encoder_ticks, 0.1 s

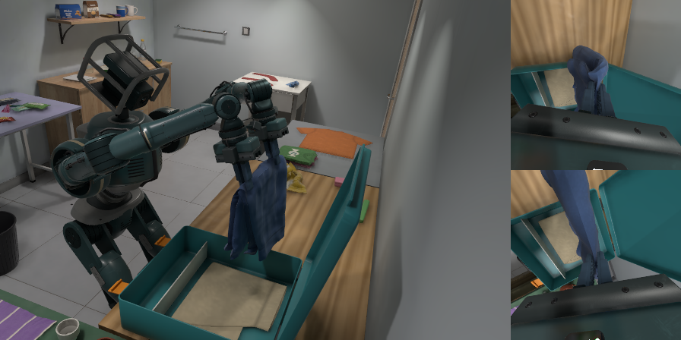R joints 123 23 -94 64 -79 97 -48, 576 -150 1185, 34 0 -94, 94 -1 34, 8. L joints 126 6 -101 53 -72 92 128, 577 36 1185, 35 -1 -94, 93 -14 35, 7. Torso joints 327. Base. Camera 921 -911 1646, -35 82 -45, 90 43 9
3453,2307,980,2772,1144,3148,1499,8,3486,2112,900,2646,1234,3094,3504,7,327,0,0,2048

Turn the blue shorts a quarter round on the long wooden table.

3454,2308,981,2774,1144,3148,1499,4,3488,2112,901,2647,1234,3094,3506,6,327,10,-30,2061
